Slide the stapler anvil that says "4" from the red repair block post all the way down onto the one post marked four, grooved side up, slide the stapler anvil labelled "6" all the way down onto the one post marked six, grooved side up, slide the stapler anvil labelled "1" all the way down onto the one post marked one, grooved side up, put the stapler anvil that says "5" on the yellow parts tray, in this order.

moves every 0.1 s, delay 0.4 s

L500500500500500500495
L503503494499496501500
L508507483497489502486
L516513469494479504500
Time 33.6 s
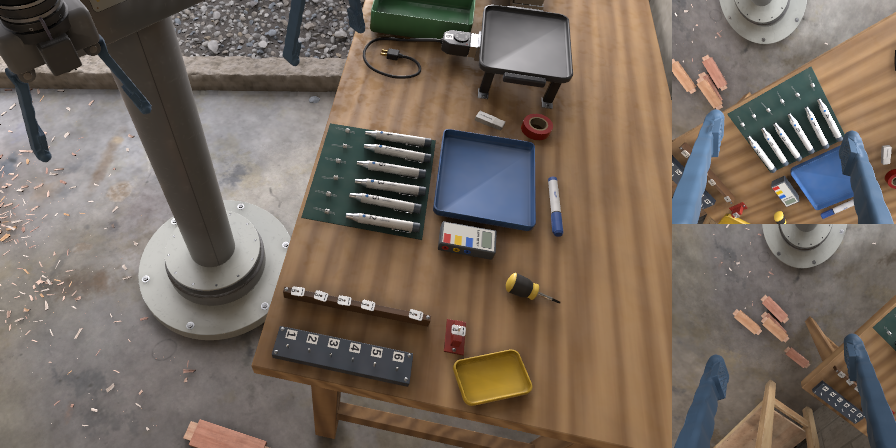C556 R421626371500600500578500562124e348584336 L497636432500600500578500562124e543584500

L523517455492470506492
L528521447490465507500
L530522442489462508491
L531523441489461508500
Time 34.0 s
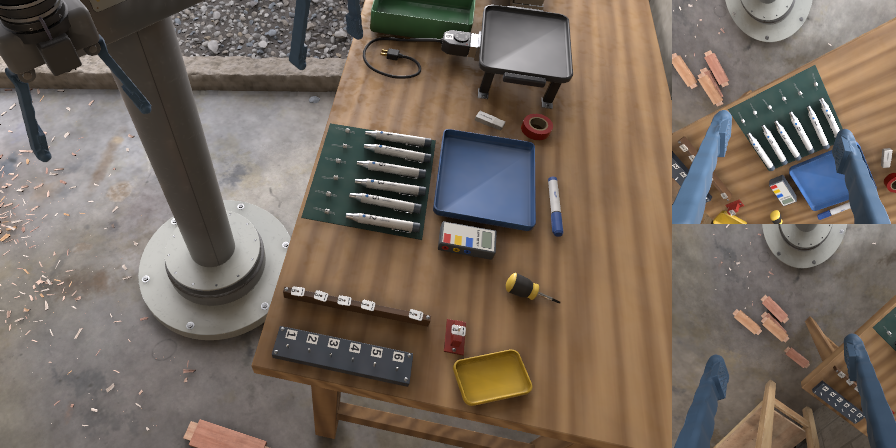C556 R421626371500600500578500562124e348584336 L499638427498600497571503570110e544586499

L531523440488461507491
L531523440488461507500
L531523440488461507491e495536481
L532523441488461508500
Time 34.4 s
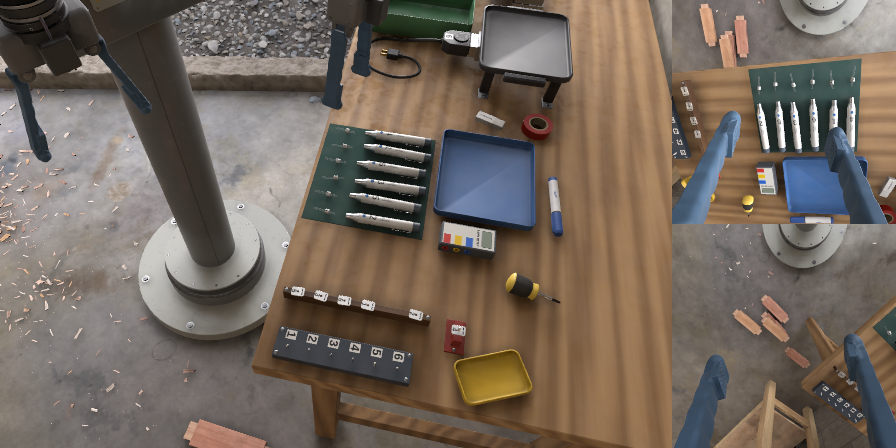C556 R421626371500600500578500562124e348584336 L507644411493599486541515590093e544593496

L532523441489461510491
L532523441489462513500
L531523440489464516491
L531523441489465519500
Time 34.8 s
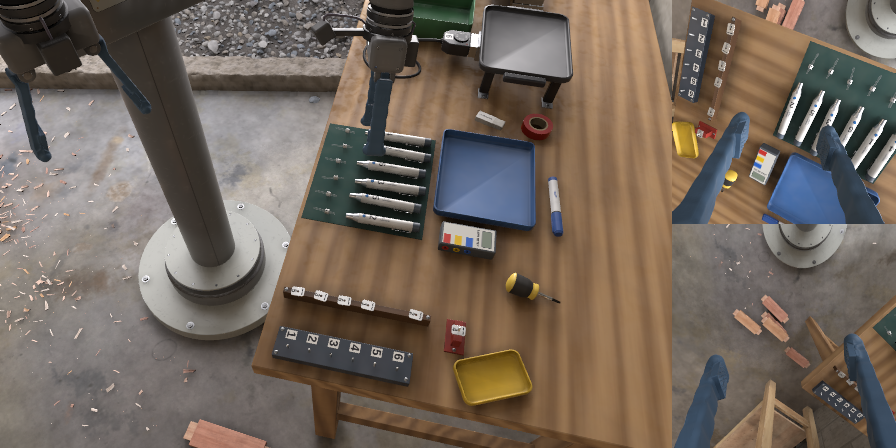C556 R421626371500600500578500562124e349584336 L517652391494596471495528596075e543604490

L530522440488466520491
L531522441488466521500
L531522440488466521492e474533465
L531522441489466521500
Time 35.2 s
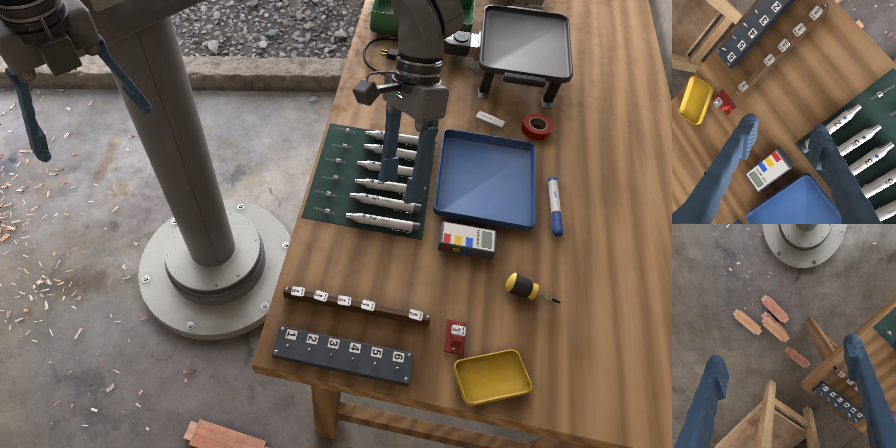C556 R421626371500600500578500562124e349584336 L529661368493590457446533577057e538618478

L531522440489466521492
L530524443489467520500
L528527448489468519500
L521528460492475514500
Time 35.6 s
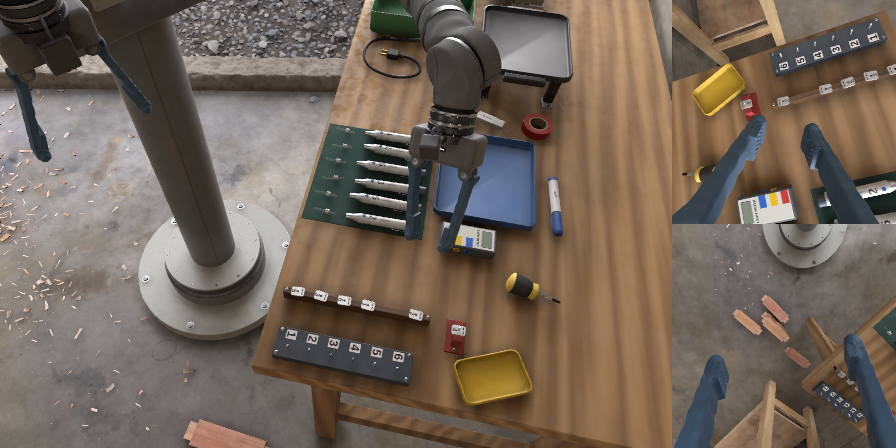C556 R421626371500600500578500562124e349584336 L539668348491582444414522546039e530628466

L514526474494483509500
L507519486
hold
hold
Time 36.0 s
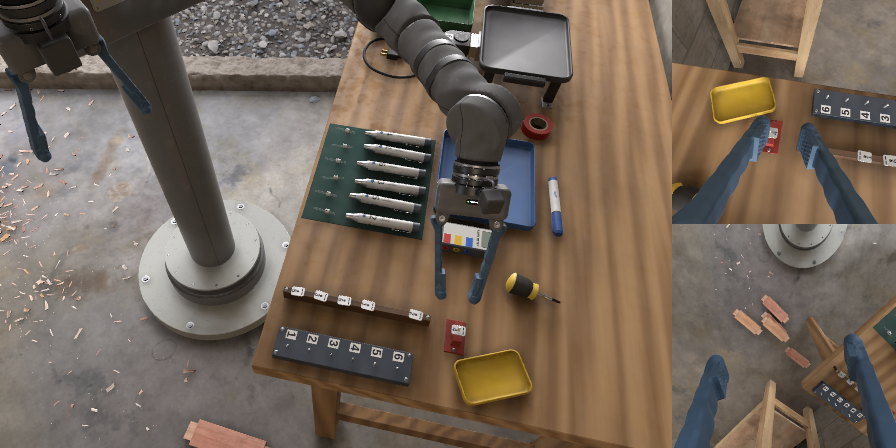C556 R421626371500600500578500562124e349584336 L548676332494575434401505515031e521631454

hold
hold
L501502500
L501509500
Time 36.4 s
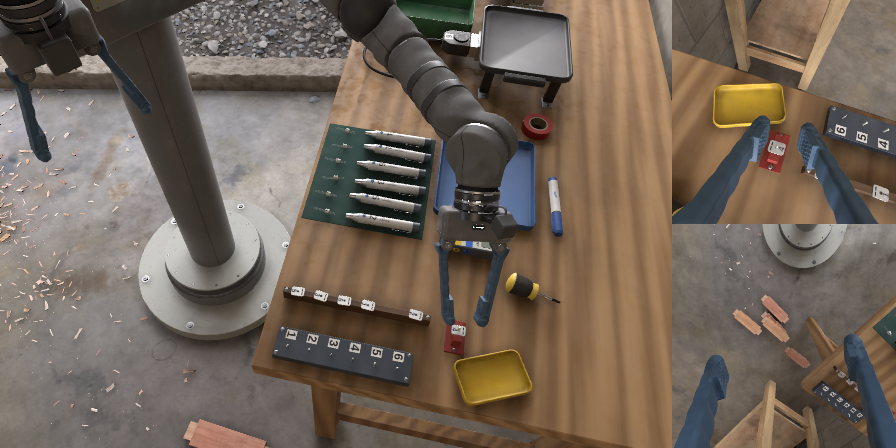C556 R421626371500600500578500562124e349584336 L550682328497572431400500504031e515631447

L502517499
L502523499
L502524499
L502522500501499499500
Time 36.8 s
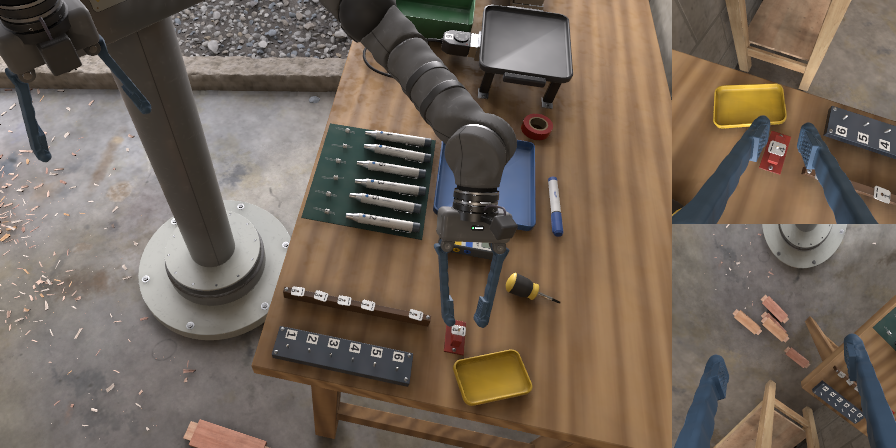C556 R421626371500600500578500562124e348584336 L551683328497572430400500504031e515632447

L500519500
L501514500
L500509500500500500500
hold
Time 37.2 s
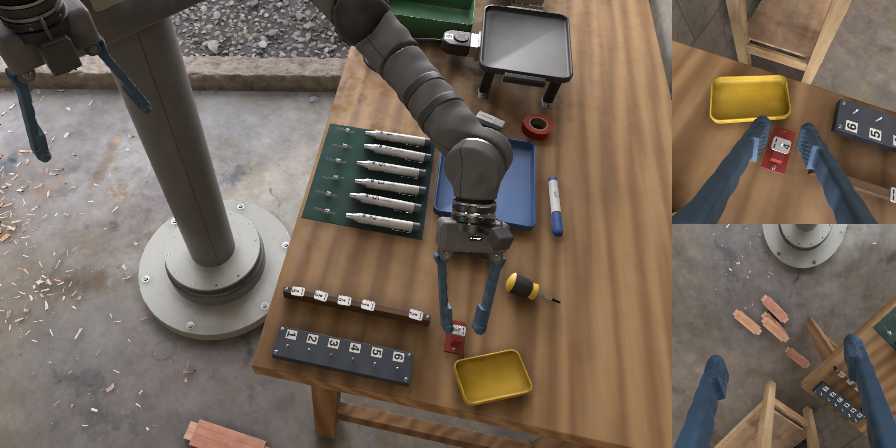C556 R421626371500600500578500562124e348584336 L551689327497572430400500504031e512632445

hold
hold
L500500500500500500485
hold
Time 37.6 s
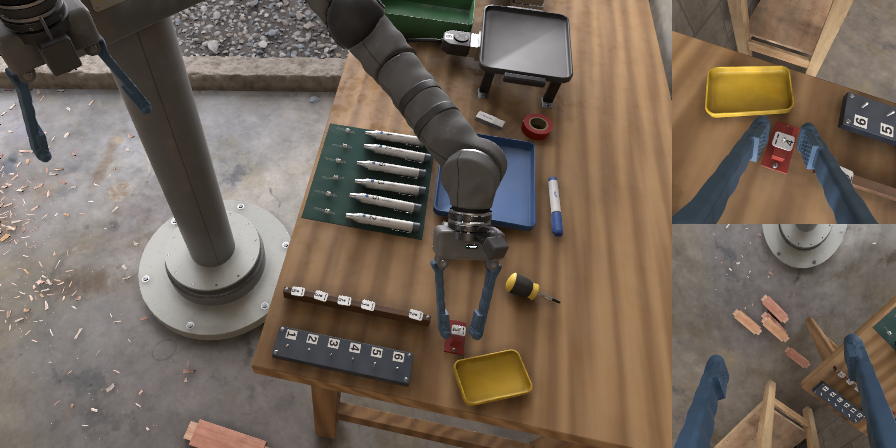C556 R421626371500600500578500562124e348584336 L551694327498572431400500504031e509631442

hold
hold
hold
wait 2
L501500500500500500493
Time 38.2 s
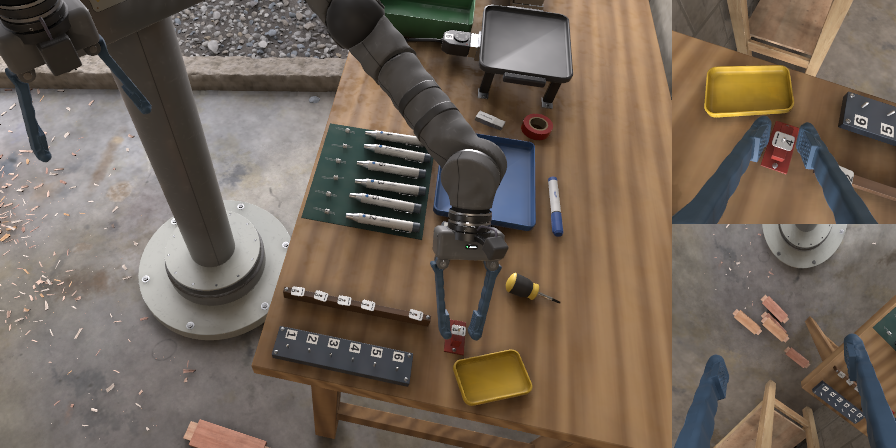C556 R421626371500600500578500562124e348584336 L551694327497572431400500504021e509631442

L501500500500500500504
hold
hold
hold
hold
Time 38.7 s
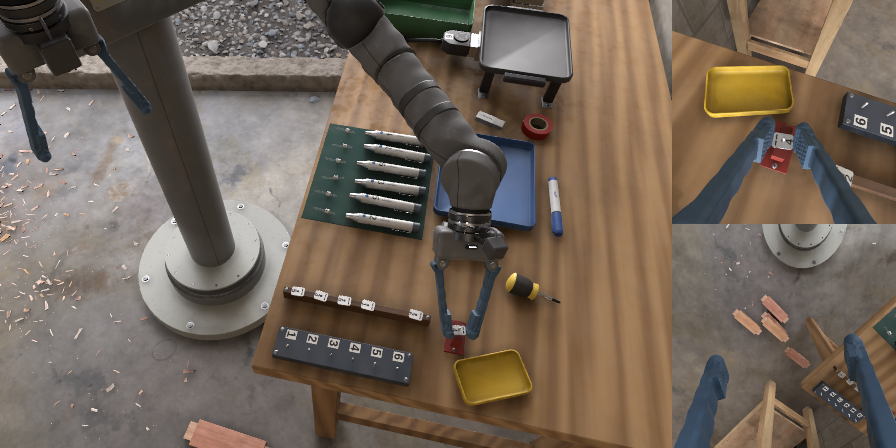C556 R421626371500600500578500562124e348584336 L551694327497572431400500504021e509631442

hold
L501495500
L500489500
L499481499
L494477498
L477482493
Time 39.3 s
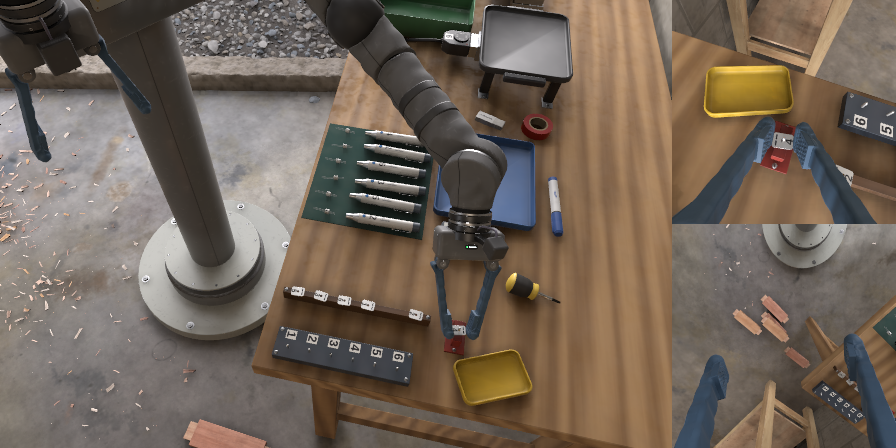C556 R421626371500600500578500562124e348584336 L551694327497572431400500504021e509631442

L458490489e499519511
L441498484e492524507
L434501482e487523502
L432503481e484519497
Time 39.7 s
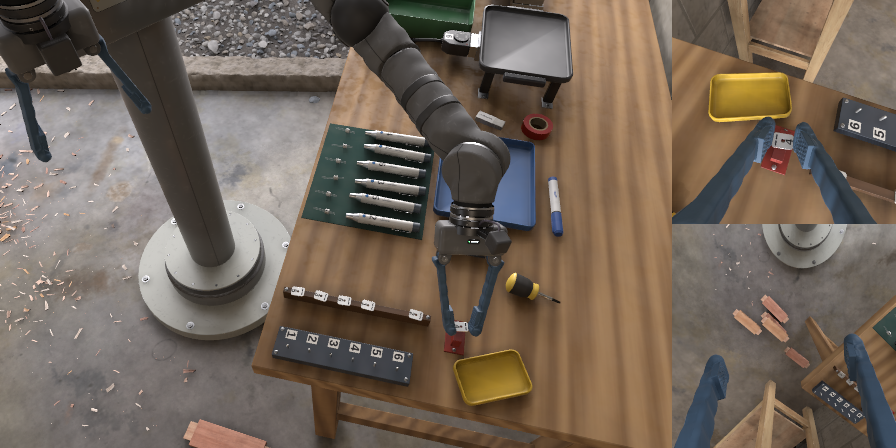C556 R421626371500600500578500562124e348584336 L550688327498572431400501503021e513632446

L432505481
L438506483e484508492
L448509486e487505492
L466513491
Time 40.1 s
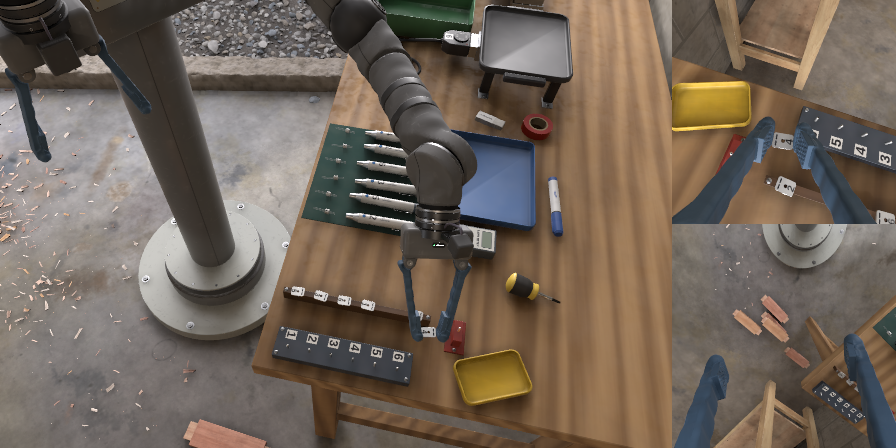C556 R421626371500600500578500562124e348584336 L532687322498572431400501503021e509640447

L482516495
L493513498
L498508500
hold
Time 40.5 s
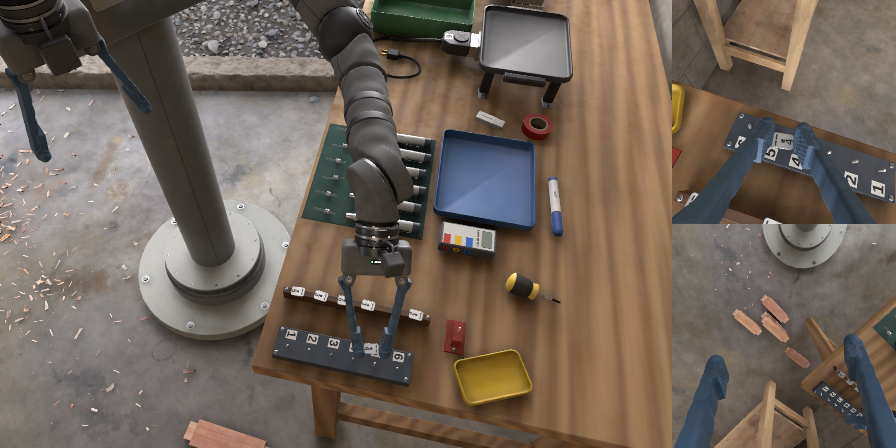C556 R421626371500600500578500562124e348584336 L511689316498572431400500503021e504642444

hold
hold
hold
L500501501
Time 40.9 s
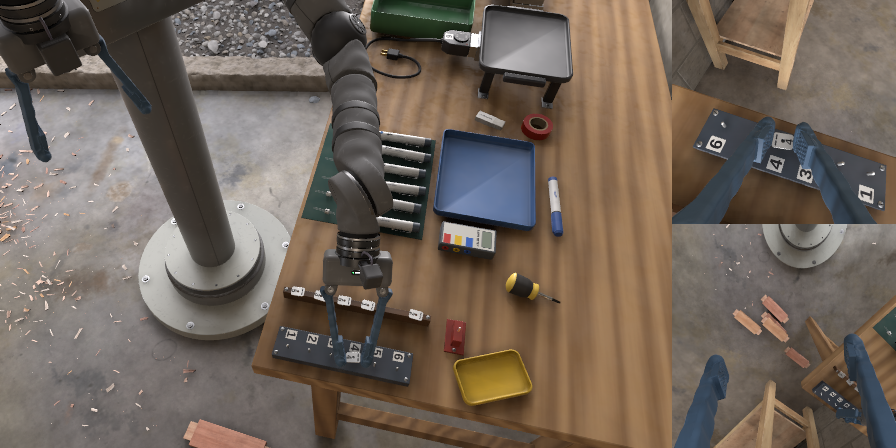C556 R421626371500600500578500562124e348584336 L508693316498572431400500504021e502644444

L500502501
L500503501
L500504500
L500504500
L500503500
hold
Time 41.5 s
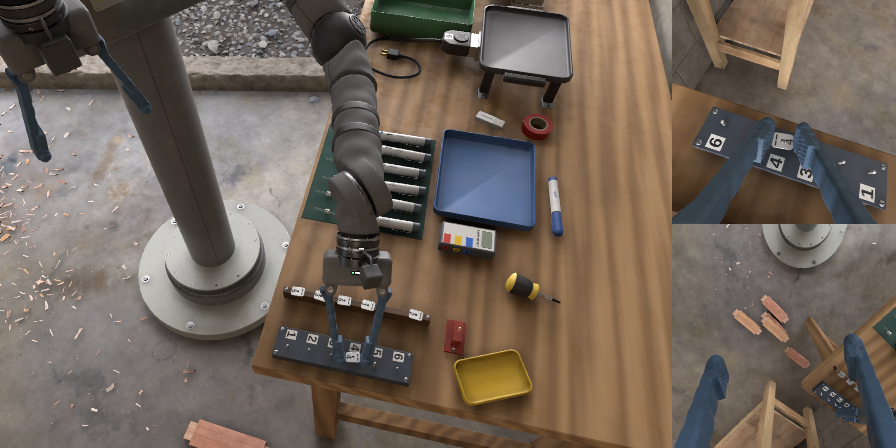C556 R421626371500600500578500562124e348584336 L508694316498572431400500504021e503644444

hold
hold
hold
L500500500500500500510
